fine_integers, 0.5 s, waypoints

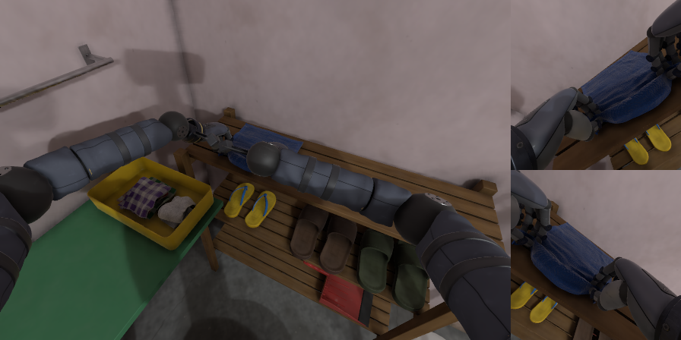R 630 -45 930, 21 -1 -98, 90 -37 20, 1, tips 17 43 121, 20 60 125, 4 59 125, -12 54 121, -28 56 109. L 714 99 928, 13 -18 -98, -82 53 -21, 0, tips 17 -44 121, 21 -60 125, 4 -58 124, -13 -55 121, -27 -57 110. Base. Head 0 45. Camera 132 0 1423, 71 0 -71, 0 -100 0
63019,-4467,92977,24902,16772,2609,102,1667,4335,12137,2032,5973,12545,410,5901,12467,-1236,5420,12141,-2753,5606,10935,71383,9869,92822,-14732,27153,-3402,35,1696,-4362,12085,2126,-5984,12483,419,-5810,12382,-1257,-5496,12129,-2748,-5744,10953,0,0,0,1,7854

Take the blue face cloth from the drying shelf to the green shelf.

62954,-4505,94914,24899,16768,2622,0,1790,5729,11535,1990,4667,12048,411,5298,12264,-1234,5460,12132,-2762,5642,10936,71330,9878,94858,-14726,27153,-3412,0,1724,-5464,11623,2073,-4947,12109,437,-5579,12261,-1258,-5486,12130,-2754,-5737,10954,-3,0,0,-21,7854
